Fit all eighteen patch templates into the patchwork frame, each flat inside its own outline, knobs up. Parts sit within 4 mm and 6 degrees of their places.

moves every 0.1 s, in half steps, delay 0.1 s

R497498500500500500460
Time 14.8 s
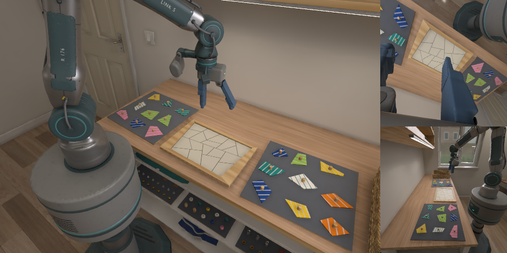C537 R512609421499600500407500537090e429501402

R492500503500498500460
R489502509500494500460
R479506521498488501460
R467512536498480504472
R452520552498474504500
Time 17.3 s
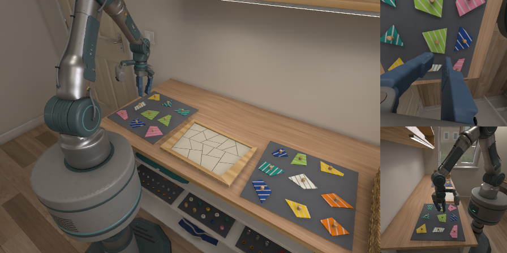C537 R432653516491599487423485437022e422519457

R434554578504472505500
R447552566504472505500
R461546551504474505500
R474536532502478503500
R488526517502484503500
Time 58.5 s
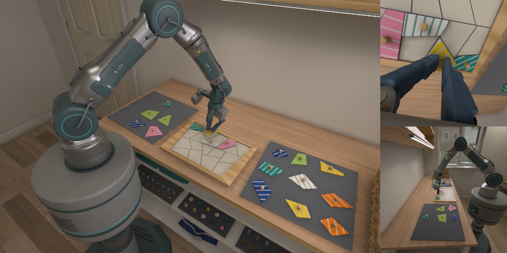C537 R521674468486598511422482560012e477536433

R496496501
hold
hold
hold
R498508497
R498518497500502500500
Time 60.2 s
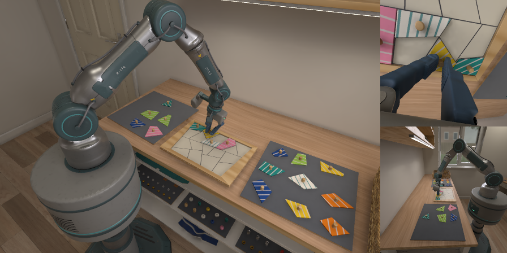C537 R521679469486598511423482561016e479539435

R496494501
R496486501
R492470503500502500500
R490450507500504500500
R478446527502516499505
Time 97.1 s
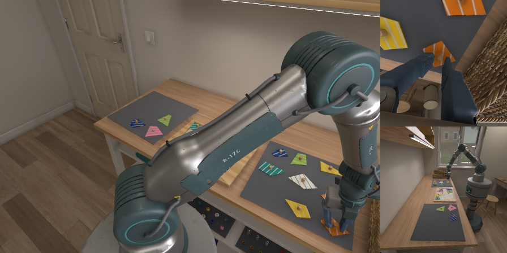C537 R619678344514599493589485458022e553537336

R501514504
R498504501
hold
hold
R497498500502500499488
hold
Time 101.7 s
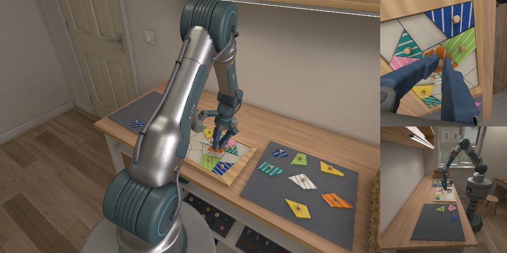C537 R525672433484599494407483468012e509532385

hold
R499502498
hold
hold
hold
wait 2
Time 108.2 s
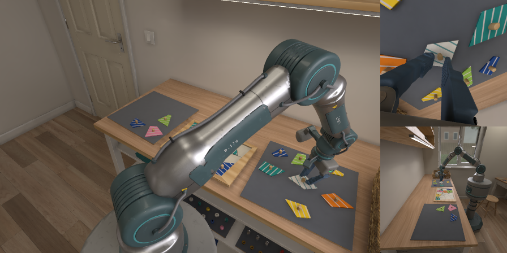C537 R610678395496599516475484595022e552546356

R490512497
R496504498
hold
hold
R497498500500502500488
hold
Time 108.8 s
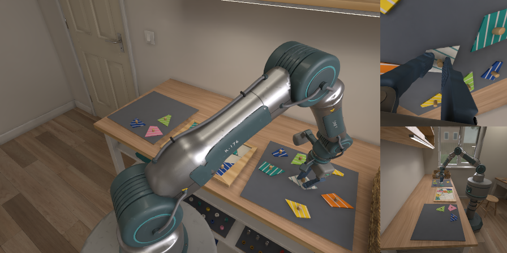C537 R609680395496599516475484595022e553546356

hold
hold
hold
hold
R497498500500500500497
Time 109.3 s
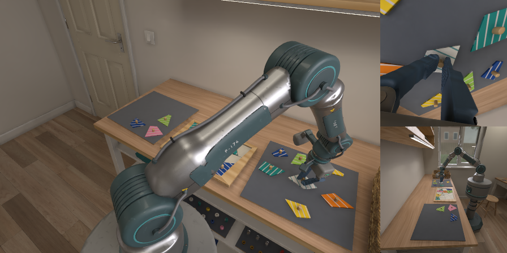C537 R609680395496599516476484596012e552546356

hold
hold
R497490500
R494478499500498500500
R487460503500496500500
R473448511500492500500
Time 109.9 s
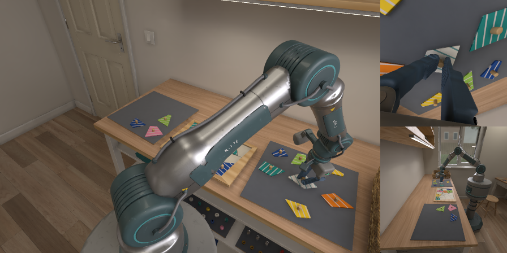C537 R609679395496599516475484596012e552545356

R447452523500484500500
R423462534500478500500
R405478540500472500500
R400490544500470500500
R397498544501470502500
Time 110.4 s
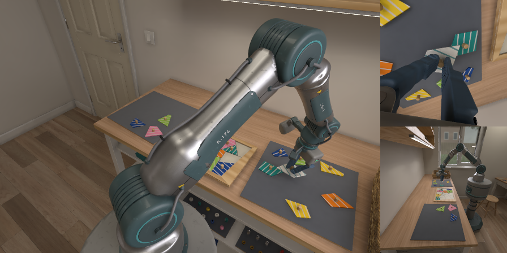C537 R594669402494599515461484591012e542535358

R397498544501472502500
R397496544501472502500
R396496545501470502500
R399498545501470502500
R399498545501470502500
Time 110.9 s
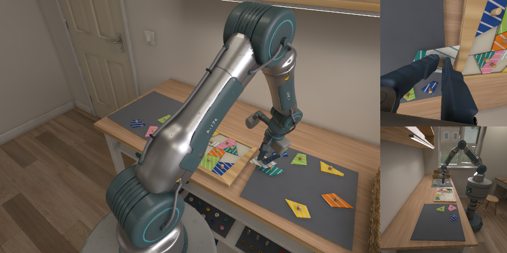C537 R566669414489599513437483576012e528529368

R400500544501470502500
R405502540501472502500
R418508535501476502500
R435514527501480502500
R461518515
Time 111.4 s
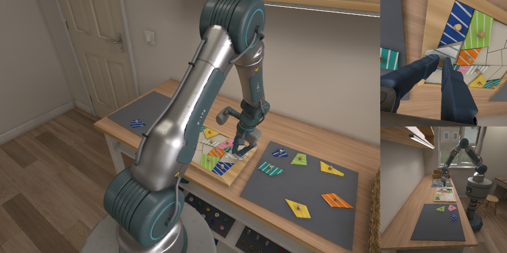C537 R543671425486599510420483558012e518528376

R482516506501496502500
R496510501
hold
hold
hold
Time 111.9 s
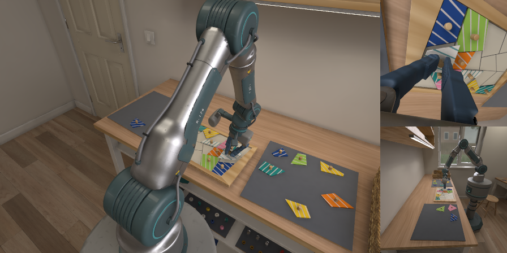C537 R540674426485598510419482555012e518530378

hold
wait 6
R502504496500498500500
R504510495
R502514496
R500514497
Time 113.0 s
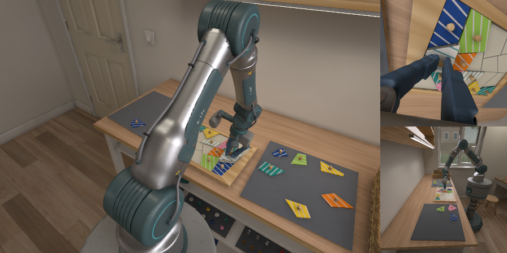C537 R540675426485598510418482555012e519531378

R499514498
R499512498
R497508500
R496508498
hold
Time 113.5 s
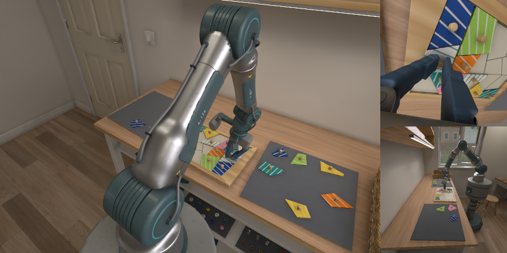C537 R540679426485598510418482555012e520533379

hold
R499494498
R499484498
R499478498
R499476498503500500500
R497480500
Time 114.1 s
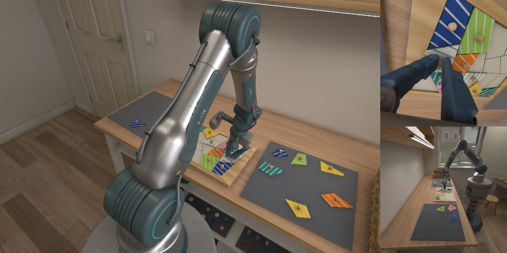C537 R540676426485598510418482555012e519531378

R497484500
hold
hold
hold
R497504500
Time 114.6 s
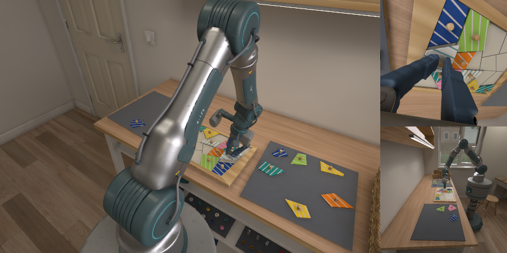C537 R540674426485598511418481555012e519530377

R496510501
R496514501
R497514500
R499514498
R499512498
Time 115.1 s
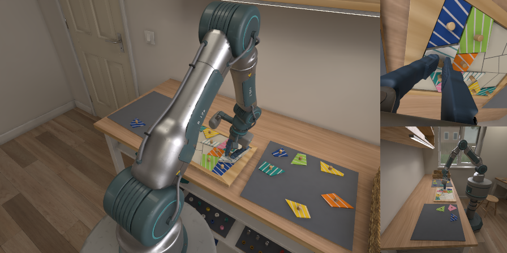C537 R540677426485598511418481555012e520532379

R499508498
R498506497
hold
R496500498
hold
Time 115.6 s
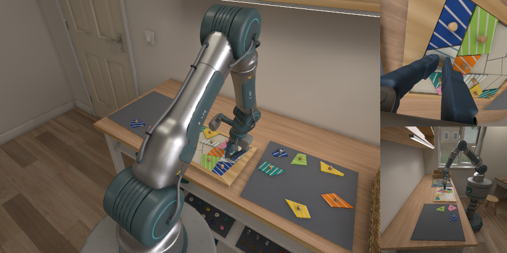C537 R540679426485598511418481554012e521533380

hold
R496500498500500500505
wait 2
R499498498
R497494500
R496486501
R499470498
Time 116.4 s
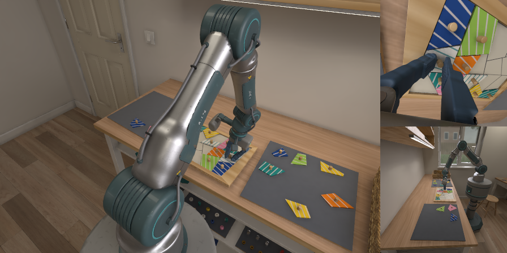C537 R540679426485598511418481555017e520532379

R505452494502504499500
R528446481500512500505
R558454463500524500500
R587472448498534501500
R604488438498540501500
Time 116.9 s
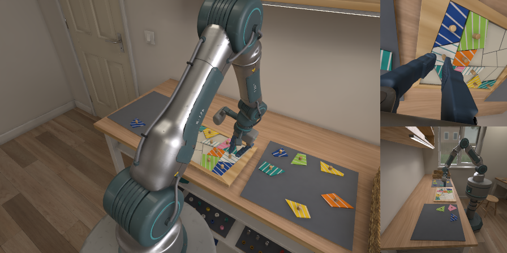C537 R545669423486598513423481561022e520527372

R611496435497542500500
R610498433497544500500
R611498435499546498500
R610498433499546498500
R612496432498544497500
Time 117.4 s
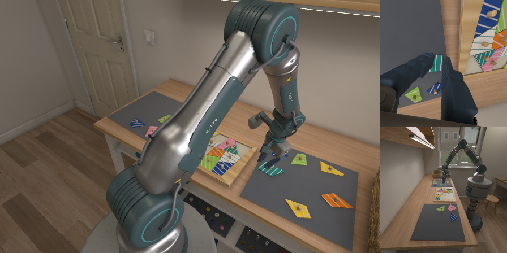C537 R573668407490598516452481586022e533528361

R610498433496544498500
R611498435497544500500
R611498435499544498500
R613496433498544497500
R612496432498546497500
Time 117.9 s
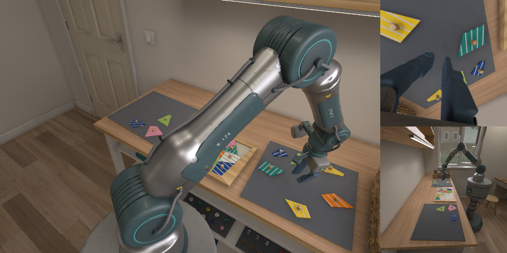C537 R606668388497598517493483598022e548536349

R607498435499546498500
R599500439499544498500
R587504448499544498500
R569508459499542496500
R546514472499536496500
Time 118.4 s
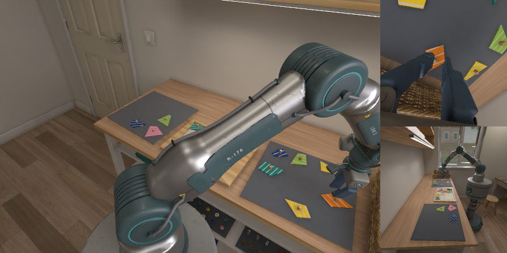C537 R630668374503599516528484595022e556544343

R526514485500526497500
R511510491499514498500
hold
hold
hold
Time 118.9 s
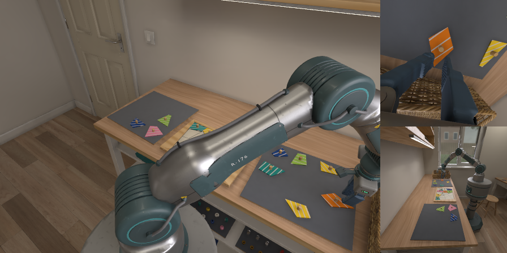C537 R637672370507599514546484587022e559548341

hold
hold
hold
R496496501
hold
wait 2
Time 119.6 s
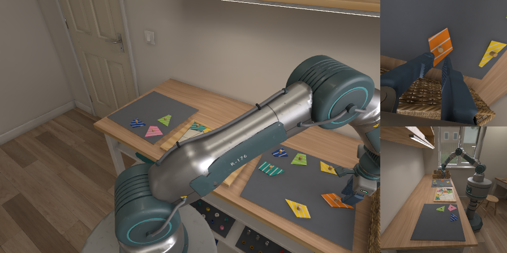C537 R637672370507599514546484587022e559548341

R490510503
R480524507
R476534511
R477534510
R484526505
R491514502
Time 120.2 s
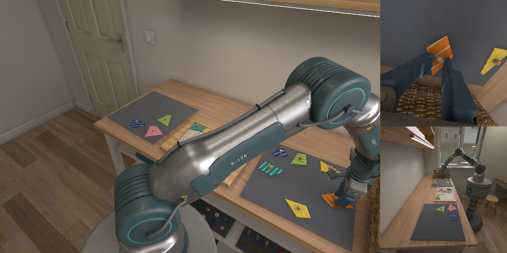C537 R633678372507599514546484587022e560550343

hold
hold
R497498500500500500488
hold
hold
hold
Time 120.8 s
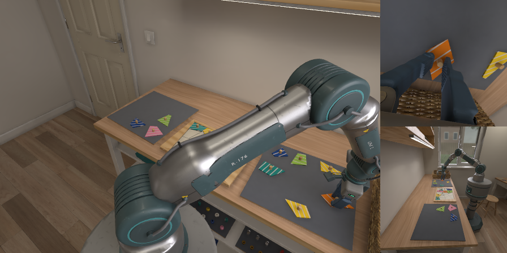C537 R632680373507599514546484587016e560551344

hold
hold
R497498500500500500497
hold
hold
R497490500
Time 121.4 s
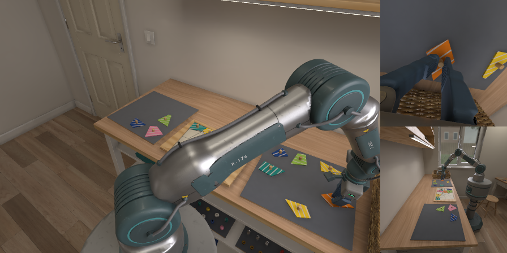C537 R632680373507599514546484587012e560551344

R496478501
R489460506502492499500
R478450514500482500500
R462450529500464500500
R445462543500446500500
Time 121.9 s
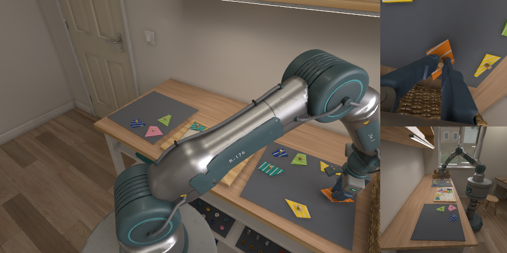C537 R630673375506599515538484591012e557546344

R435476550500434500500
R433488554500430500500
R433496554498430501500
R432498552498430501500
R432496552500430500500
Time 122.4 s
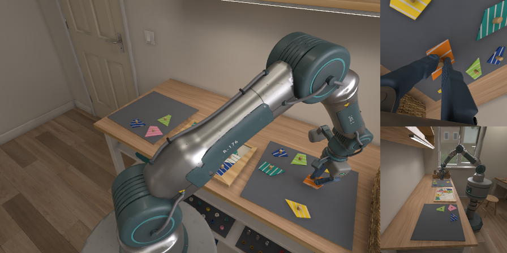C537 R612669390496599515475485596012e550540351

R432496552500430500500
R432498552501430502500
R433498554500428503500
R432498552498430501500
R430496554500430500500
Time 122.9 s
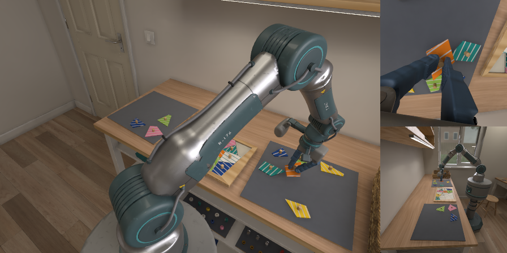C537 R597669402489599510427485566012e545539359

R432496552500430500500
R433496551501430502500
R433498551500430503500
R433498551498430501500
R433498554500430500500
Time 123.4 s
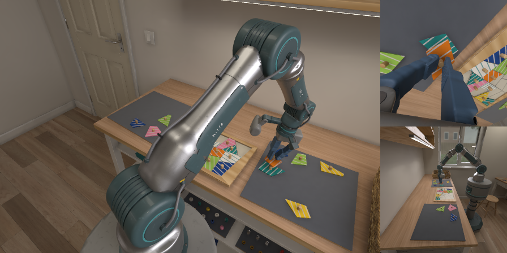C537 R578669417484599500401484504012e536538371

R433496554500430500500
R433496551500430500500
R435498550498430501500
R436498552500430503500
R435498553501430502500
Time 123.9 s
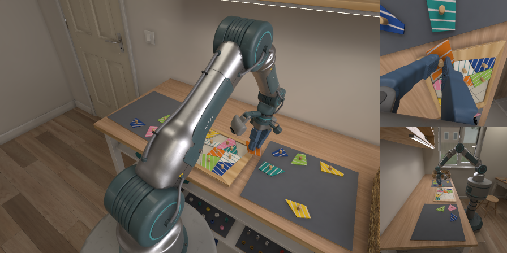C537 R562669430487599490418483445012e526540382

R435496553500430500500
R435496553500430500500
R436496554500430500500
R436498552500430500500
R436500552500430500500
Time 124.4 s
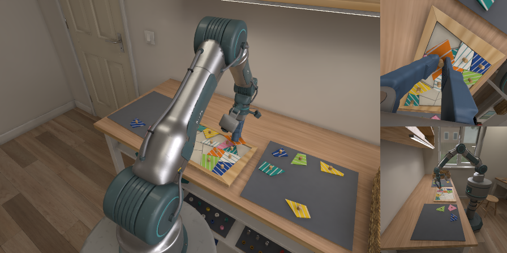C537 R546669444495599484467483407012e514541391

R438504550500432500500
R444510546500442500500
R454514538501454502500
R471516525501472502500
R487516510500488500500
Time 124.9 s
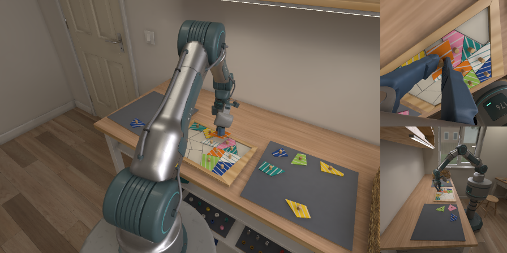C537 R533672455502598483513483402012e506545398

R497510502
R499502498
hold
hold
hold
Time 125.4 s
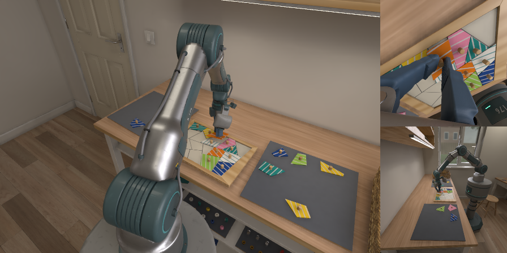C537 R533674455502598483514483402012e505546399

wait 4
R500498497
R502498496500498500500
hold
hold
hold
R499508498
R499520498
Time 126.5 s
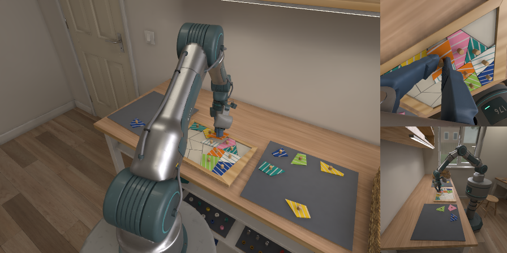C537 R533674455503598483514482403012e506547399

R499524498
R499518498
R502510496
R502506493
hold
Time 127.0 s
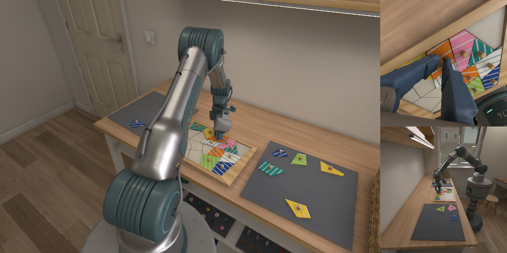C537 R533679455503598483514482403012e506549401

R500500497
hold
hold
R499498498500500500505
hold
hold
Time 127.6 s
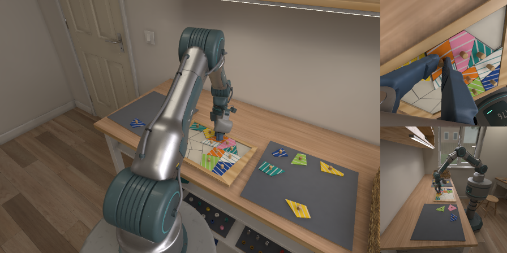C537 R534679455503598483514482403017e507550401

hold
R500496497
R499490496
R501478494
R507460492
R517446489502502499505
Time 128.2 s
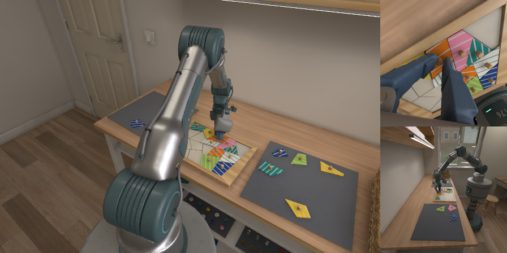C537 R534677454503598483515482403017e506548400

R546450477500504500500
R578462463500506500500
R606480451500510500500
R617490445500510500500
R621498444500510500500
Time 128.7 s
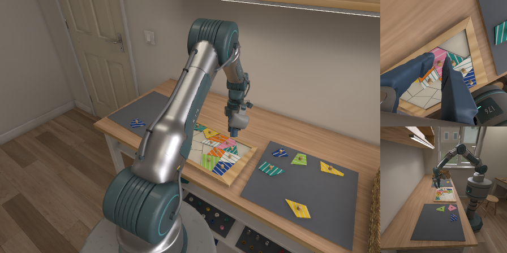C537 R554668445501599483509483402022e517543392

R620498446502510499500
R620498446502510499500
R620496446500510497500
R620498446499510498500
R617498445499510498500
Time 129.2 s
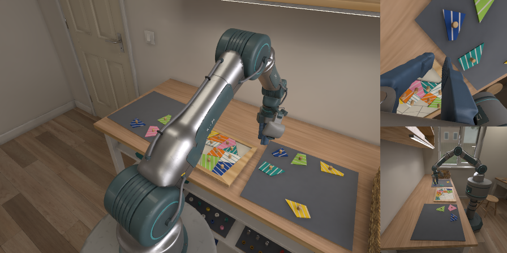C537 R586668432499599483500483401022e533549384

R611498450502512499500
R599500454502512499500
R579506462500510497500
R561512471500508497500
R538514484500506497500
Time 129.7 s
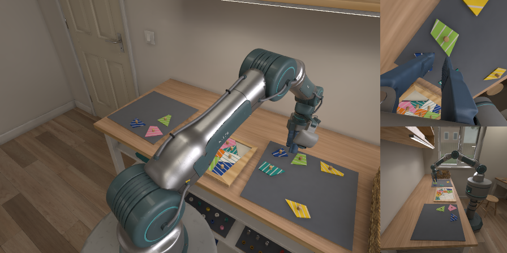C537 R608669422498599484491484402022e545557378

R518514491
R505506496499502498500
hold
hold
hold
hold
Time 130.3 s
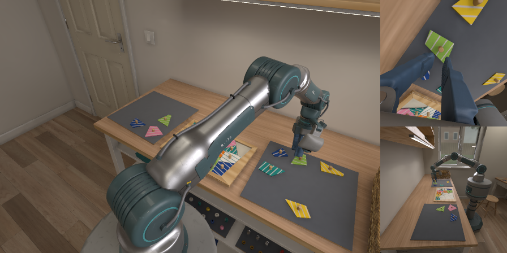C537 R613672420498599484489484402022e548562378

hold
R494496499
hold
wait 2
R508512497
R519524495
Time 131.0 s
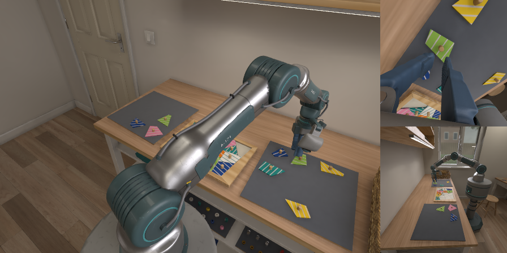C537 R612672420498599484489484402022e548562378

R525534493
R522534496502500499500
R513526497
R506512498
R499502498
